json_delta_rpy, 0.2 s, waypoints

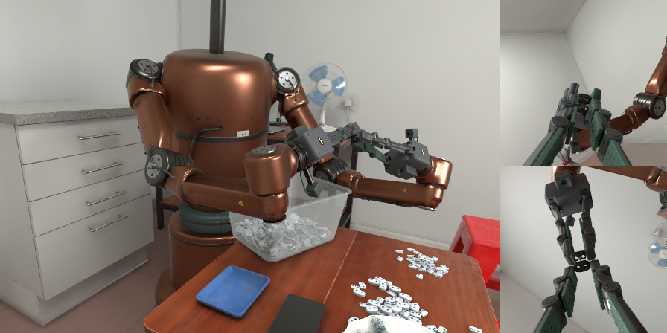R 599 211 918, -41 89 17, -78 -25 -58, 23. L 597 258 899, 3 -93 37, -77 -25 -58, 17. Camera 1235 -217 1022, -93 28 -25, 28 96 2

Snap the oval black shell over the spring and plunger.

{"right": {"position": {"x": 2.5, "y": 1.3, "z": -2.0}, "rotation": {"roll": -0.4, "pitch": 0.1, "yaw": 0.0}, "grip": 0.12}, "left": {"position": {"x": 0.2, "y": -0.7, "z": -0.3}, "rotation": {"roll": -0.3, "pitch": 0.3, "yaw": 0.1}, "grip": 0.07}}
